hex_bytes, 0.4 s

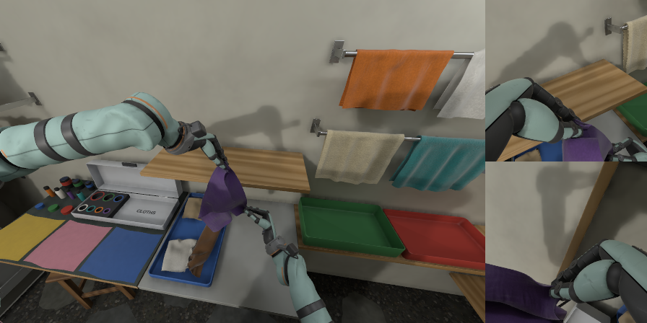R 13 442 348, -86 -45 25, 25 6 97, 0, tips 14 34 106, 18 41 105, 3 37 105. L -49 261 345, 50 86 -7, -13 0 -99, 0, tips 14 -33 106, 18 -43 106, 3 -37 105. Base. Head 9 36. Camera 768, 0 59 81, 100 0 0

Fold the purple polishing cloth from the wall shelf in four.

8567F575483F6EF7D9FFF8008008008008008008008008007D882083E7887E78F2FFF800800800800800800800800800800800800800800
